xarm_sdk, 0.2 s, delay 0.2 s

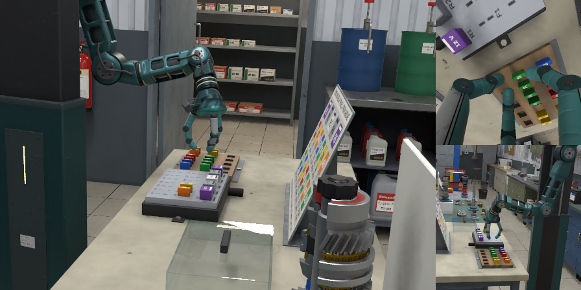R 111 -392 102, 0 -2 -100, 74 67 -1, 29, tips 0 -16 153, 32 18 152, -14 8 153. Base. Camera -1278 -896 480, 92 31 -25, 33 -94 5
arm.set_servo_cartesian([110.7, -391.8, 102.2, -179.3, 0.5, 131.9])
arm.set_gripper_position(167)
arm.move_thumb(0.0, -15.6, 152.6)
arm.move_index(31.9, 18.4, 152.4)
arm.move_middle(-13.9, 8.0, 152.5)
base.move(0.0, 0.0, 0.0)

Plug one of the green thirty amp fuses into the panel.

arm.set_servo_cartesian([138.1, -386.8, 60.3, -179.6, 0.2, 131.8])
arm.set_gripper_position(168)
arm.move_thumb(0.0, -15.4, 152.6)
arm.move_index(31.3, 18.6, 151.7)
arm.move_middle(-14.2, 7.6, 152.5)
